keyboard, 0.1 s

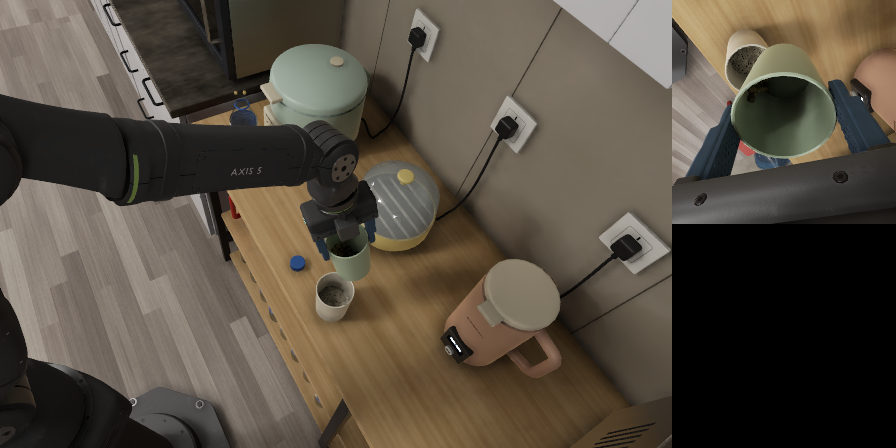R 88 669 382, 25 97 -5, 91 -22 35, 74. Camera 891, 8 84 53, 99 -10 0

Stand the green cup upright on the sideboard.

> d10 f8 s20 i1 j3 x6
